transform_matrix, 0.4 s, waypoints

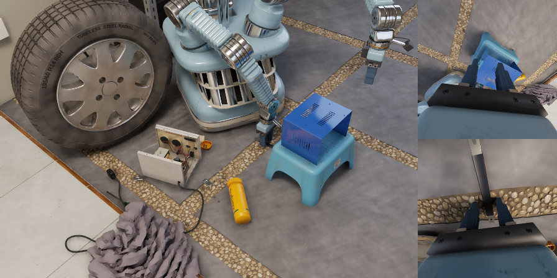R 386 38 19, 0 0 -100, 54 -84 1, 40. L 633 298 468, 0 0 -100, 72 -70 0, 40. Camera 1573 -551 1356, -68 19 -71, 32 95 -6
right matrix: 0.843 0.537 0.005 0.386 0.537 -0.843 -0.005 0.038 0.002 0.007 -1.000 0.019; gripper: 0.040
left matrix: 0.698 0.717 0.001 0.633 0.717 -0.697 -0.004 0.298 -0.002 0.003 -1.000 0.468; gripper: 0.040

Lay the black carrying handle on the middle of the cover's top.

right matrix: 0.844 0.537 0.006 0.386 0.537 -0.844 -0.005 0.038 0.002 0.007 -1.000 0.008
left matrix: 0.698 0.716 0.001 0.633 0.716 -0.698 -0.004 0.297 -0.003 0.003 -1.000 0.468
